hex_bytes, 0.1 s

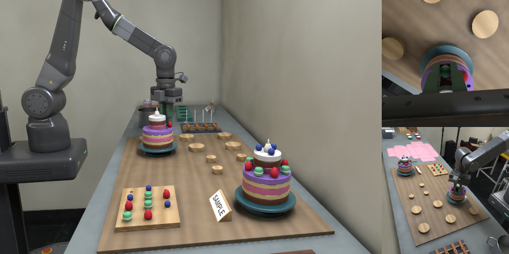R -86 243 1013, 0 100 0, 79 0 -61, 17. Base. Camera 357, 0 25 97, 100 0 0

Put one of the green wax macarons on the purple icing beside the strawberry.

800800800800800800B61800800800
